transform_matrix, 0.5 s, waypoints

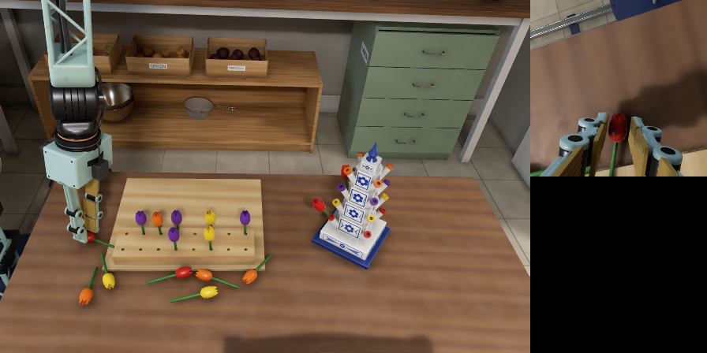R 453 -253 40, -11 -12 -99, 41 90 -16, 29. Base. Camera 792 -1002 870, 8 74 -66, 100 -6 5
matrix: -0.905 0.410 -0.113 0.453 0.422 0.899 -0.119 -0.253 0.053 -0.155 -0.986 0.040; gripper: 0.029
base: 0.000 0.000 0.000

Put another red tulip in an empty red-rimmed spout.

matrix: -0.905 0.411 -0.110 0.451 0.422 0.898 -0.121 -0.253 0.049 -0.156 -0.987 0.032
